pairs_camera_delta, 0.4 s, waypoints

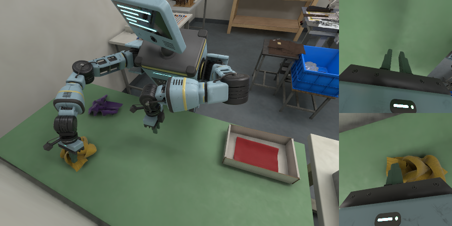R -466 229 782, -11 88 47, -91 -28 31, 0. L -62 76 763, 6 68 73, 33 -71 63, 20. Base. Camera 751, -5 -68 -73

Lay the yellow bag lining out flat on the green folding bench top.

R: position x=+2 y=+21 z=+24 rotation rx=+0.8 ry=-3.8 rz=-2.2 grip=+1 | L: position x=+0 y=+0 z=+0 | base forward=+0 left=+0 turn_left=+0.0
